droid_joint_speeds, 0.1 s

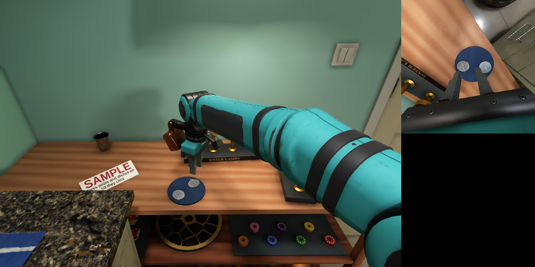R joints -21 2 103 1 73 -38, 636 222 113, 2 3 -100, -85 52 0, 32. Base. Camera 46 242 609, 85 -5 -53, -8 -100 -2

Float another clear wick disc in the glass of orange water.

[-0.25, 0.09, 0.06, -0.08, -0.08, -0.29, 0.67, 0.000, 0.000, 0.00]
